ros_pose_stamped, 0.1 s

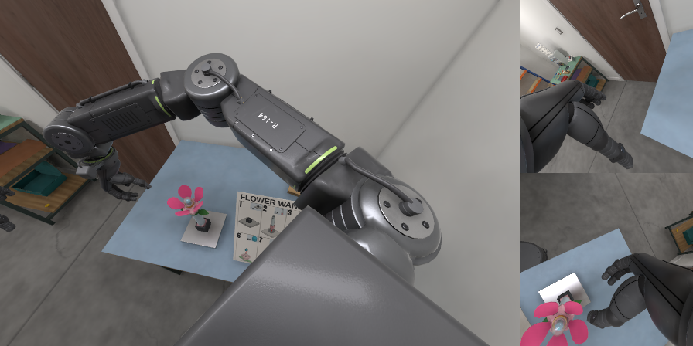R 532 6 327, -33 -46 -83, 45 69 -56, 50, tips 13 8 104, 20 71 105, 6 71 105, -8 34 55, -18 33 50. L 575 199 425, 0 0 -100, -100 0 0, 81, tips 13 10 103, 18 -89 104, 3 -90 105, -11 -90 102, -24 -88 86. Base. Head -44 51. Camera 109 -51 741, 44 -44 -78, -70 -72 0
right_pose: {position: {x: 0.5323, y: 0.0058, z: 0.3273}, orientation: {x: -0.277, y: -0.915, z: 0.278, w: 0.095}}
right_gripper: {position: 0.0503}
right_thumb: {thumb_x: 0.0127, thumb_y: 0.0079, thumb_z: 0.1043}
right_index: {index_x: 0.0202, index_y: 0.0708, index_z: 0.1051}
right_middle: {middle_x: 0.0056, middle_y: 0.0708, middle_z: 0.1053}
right_ring: {ring_x: -0.0085, ring_y: 0.0343, ring_z: 0.0548}
right_little: {little_x: -0.0177, little_y: 0.0331, little_z: 0.0497}
left_pose: {position: {x: 0.5749, y: 0.1985, z: 0.4248}, orientation: {x: 0.707, y: -0.707, z: -0.001, w: 0.001}}
left_gripper: {position: 0.0806}
left_thumb: {thumb_x: 0.0127, thumb_y: 0.0104, thumb_z: 0.1033}
left_index: {index_x: 0.0177, index_y: -0.0891, index_z: 0.1042}
left_middle: {middle_x: 0.0034, middle_y: -0.0896, middle_z: 0.1052}
left_ring: {ring_x: -0.0105, ring_y: -0.0901, ring_z: 0.1021}
left_little: {little_x: -0.0237, little_y: -0.0879, little_z: 0.0857}
base: {forward: 0.0000, left: 0.0000, turn_left: 0.000}
head: {pan: -0.774, tilt: 0.897}

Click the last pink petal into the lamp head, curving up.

finished: true
